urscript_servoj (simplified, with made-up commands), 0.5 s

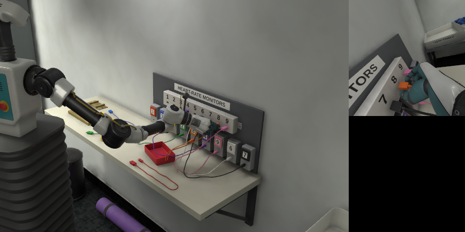R joints 6 52 68 -17 -50 156, 453 -755 1061, 80 -41 -44, -45 -89 0, 15, tips 15 26 125, 16 68 125, 6 43 74, -10 40 67, -21 39 59. Torso joints 444. Base. Camera -1138 -1170 1829, 85 33 -41, 37 -93 1
servoj([0.0994, 0.9089, 1.1950, -0.3004, -0.8714, 2.7259])
rq_move(216)
set_thumb([0.015, 0.026, 0.125])
set_index([0.016, 0.068, 0.125])
set_middle([0.006, 0.043, 0.074])
set_ring([-0.010, 0.040, 0.067])
set_little([-0.021, 0.039, 0.059])
set_torso([0.444])
set_base([0.000, 0.000, 0.0000])

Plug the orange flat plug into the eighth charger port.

servoj([0.0838, 0.9183, 1.1998, -0.2910, -0.8581, 2.7314])
set_thumb([0.015, 0.026, 0.124])
set_index([0.015, 0.069, 0.125])
set_middle([0.006, 0.044, 0.074])
set_ring([-0.011, 0.040, 0.066])
set_base([0.000, 0.000, 0.0002])
